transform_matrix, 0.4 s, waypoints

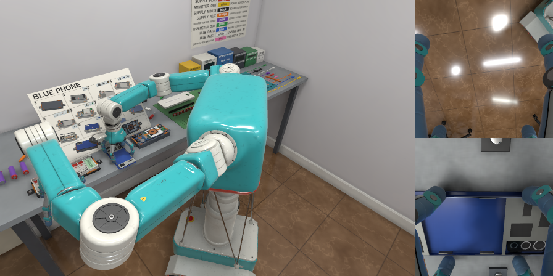R 472 57 18, 1 0 -100, 14 -99 0, 99, tips 0 -56 123, 56 0 123, 0 56 123, -56 0 123. L 422 412 156, 0 0 -100, 0 -100 0, 126, tips 0 73 123, 73 0 123, 0 -73 123, -73 0 123. Base. Camera -12 762 729, 11 -78 -62, -98 -19 6
right matrix: 0.989 0.145 0.014 0.472 0.145 -0.989 -0.001 0.057 0.014 0.003 -1.000 0.018; gripper: 0.099; thumb: 0.000 -0.056 0.123; index: 0.056 0.000 0.123; middle: 0.000 0.056 0.123; ring: -0.056 0.000 0.123
left matrix: 1.000 0.000 -0.001 0.422 0.000 -1.000 0.000 0.412 -0.001 0.000 -1.000 0.156; gripper: 0.126; thumb: 0.000 0.073 0.123; index: 0.073 0.000 0.123; middle: 0.000 -0.073 0.123; ring: -0.073 0.000 0.123
base: 0.000 0.000 0.000

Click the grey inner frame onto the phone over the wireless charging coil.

right matrix: 0.989 0.145 0.013 0.472 0.145 -0.989 -0.002 0.057 0.013 0.004 -1.000 0.015; gripper: 0.078; thumb: 0.000 -0.043 0.123; index: 0.038 0.000 0.123; middle: 0.000 0.040 0.123; ring: -0.039 0.000 0.123
